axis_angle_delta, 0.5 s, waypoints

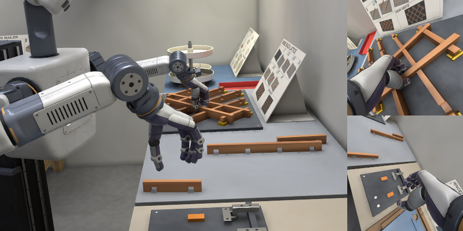R 501 -261 224, 0 0 -100, 57 82 0, 50, tips 15 14 125, 21 79 126, 4 79 125, -12 80 122, -27 82 109. L 292 669 45, -6 -10 -99, -56 -82 11, 10, tips 17 -36 125, 22 -62 124, 4 -60 124, -13 -68 122, -27 -71 110. Base. Camera 806 -1104 598, -32 90 -30, 95 31 -6

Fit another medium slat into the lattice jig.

right position: 0.0 0.0 0.0; rotation: -0.70 -0.10 -0.70 0.1; gripper: 5.0; thumb: 0.0 0.0 0.0; index: 0.0 0.0 0.0; middle: 0.0 0.0 0.0; ring: 0.0 0.1 0.0; little: 0.0 0.0 0.0
left position: 0.0 0.0 -1.3; gripper: 0.0; thumb: 0.2 -2.3 -0.9; index: -0.1 1.1 -0.4; middle: 0.0 1.0 -0.4; ring: 0.0 -0.1 0.0; little: 0.0 0.0 0.0
base: 0.0 0.0 0.0
